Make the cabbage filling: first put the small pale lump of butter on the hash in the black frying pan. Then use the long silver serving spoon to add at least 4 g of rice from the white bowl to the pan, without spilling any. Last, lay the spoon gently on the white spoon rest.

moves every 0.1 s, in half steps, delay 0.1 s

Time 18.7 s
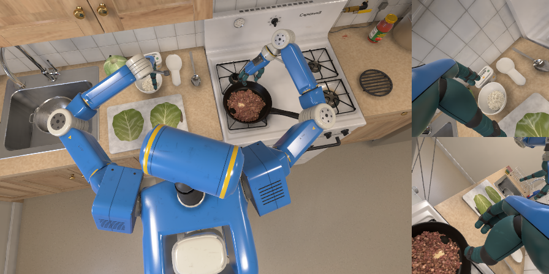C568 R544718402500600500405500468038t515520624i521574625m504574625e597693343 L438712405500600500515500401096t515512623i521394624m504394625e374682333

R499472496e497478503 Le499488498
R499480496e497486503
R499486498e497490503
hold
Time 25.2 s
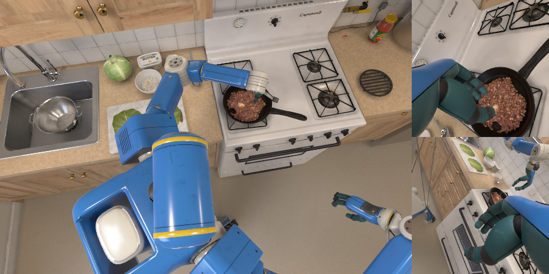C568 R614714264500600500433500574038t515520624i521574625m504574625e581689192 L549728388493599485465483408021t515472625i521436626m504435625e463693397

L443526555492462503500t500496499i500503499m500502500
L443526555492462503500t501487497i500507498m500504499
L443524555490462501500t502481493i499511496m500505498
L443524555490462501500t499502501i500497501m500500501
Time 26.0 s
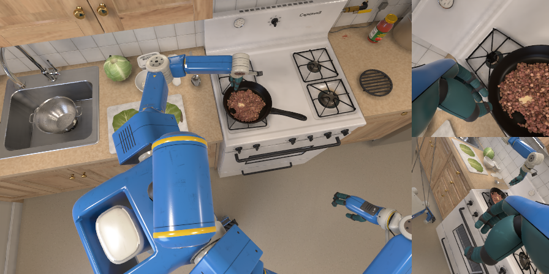C568 R614714264500600500433500574038t515520624i521574625m504574625e581689192 L527740410503595470517470406015t515468624i521438625m504437625e445694398

L441522553490462499500e464494499
L443518553492462497500
L441518553492462497500
L441516553492462495500
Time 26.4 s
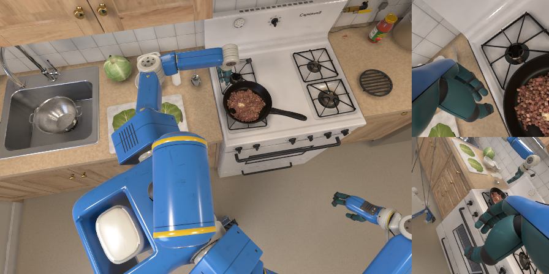C568 R614714264500600500433500574038t515520624i521574625m504574625e581689192 L515744422512593466541464416016t515469625i521437625m504437625e437693398

L441516553492462495500
L443514553492462495500
L443516551492462495500
L441516551492460495500
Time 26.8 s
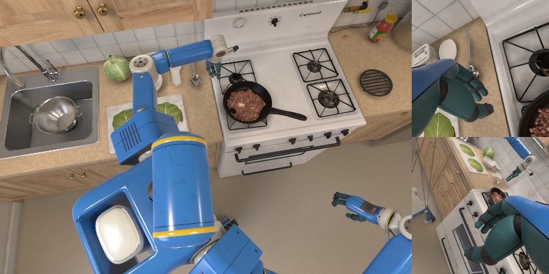C568 R614714264500600500433500574038t515520624i521574625m504574625e581689192 L504748432525590465560457433016t515469625i521437625m504437625e430693396

L441514551492460495500
L441514551493462493500
L441512551495462493500
L441510549495462491500
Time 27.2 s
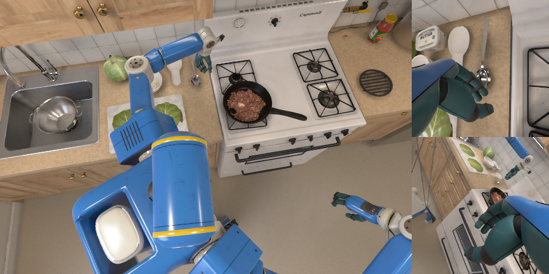C568 R614714265500600500433500574038t515520624i521574625m504574625e581689192 L493752443538587469574451454016t515469625i521437625m504437625e426693395

L441506549495462491500
L441506549497462492500
L443506549497462492500e496496500
L443504549497462492500
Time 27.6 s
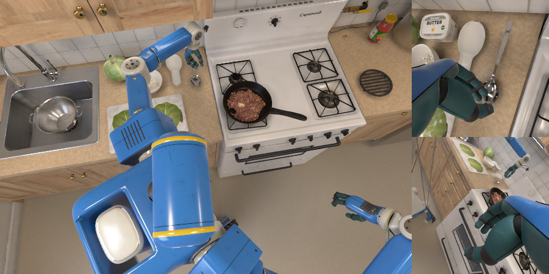C568 R614714265500600500433500574038t515520624i521574625m504574625e581689192 L482754454550583477581445477016t515469625i521437625m504437625e424693395

L443504549497460492500
L444506547497462492500
L450512542499466492500
L459518536499470492500
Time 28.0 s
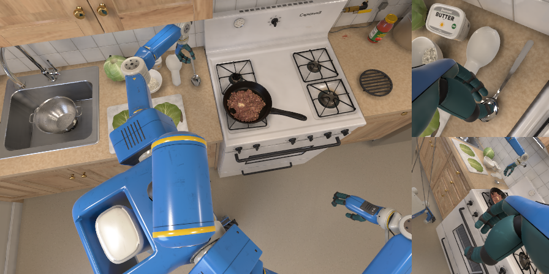C568 R614714265500600500433500574038t515520624i521574625m504574625e581689192 L471755465560580490580440501016t515469625i521437625m504437625e425694395

L471530528499476494500
L482540518500482498500
L495550510500490500500
L502554502
